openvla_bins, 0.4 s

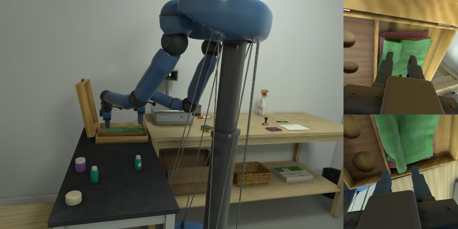R -214 42 1593, -9 91 41, -19 -42 89, 40. L -426 67 1565, -13 80 59, -17 -60 78, 30. Base. Camera 553, 5 -97 -25

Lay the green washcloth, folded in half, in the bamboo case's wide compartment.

128 131 126 147 128 132 109 129 133 125 128 128 128 48 128 128 128
